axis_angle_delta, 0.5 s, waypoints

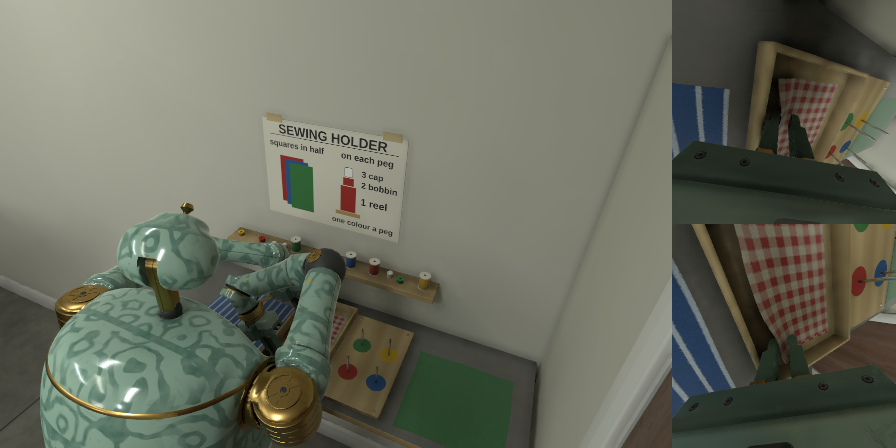R 385 -17 833, 0 -51 -86, 0 -86 51, 14. L 553 -13 831, 0 -49 -87, 1 -87 49, 14. Base. Camera -267 -500 1749, 76 36 -53, 43 -90 1

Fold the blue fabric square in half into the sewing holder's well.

right position: 0.0 0.8 0.8; rotation: -0.60 0.18 -0.78 0.1
left position: 0.0 0.8 0.8
base: 0.0 0.0 0.0
